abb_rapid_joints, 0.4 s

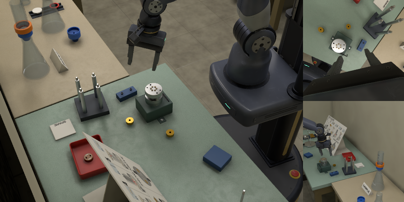R joints 8 13 105 3 52 -67, 435 -45 175, 18 1 -98, 83 -54 15, 69. Torso joints 420. Base. Camera 741 886 1009, -24 -66 -72, -93 36 -2
MoveAbsJ [8.2,13.1,104.5,2.7,52.0,-66.7], vmax, fine, tool0;
g_MoveTo 69.4;
Set_torso [420.4];
Set_base [0.0,0.0,0.0];

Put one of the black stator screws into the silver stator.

MoveAbsJ [12.2,24.2,97.8,1.5,54.6,-108.2], vmax, fine, tool0;
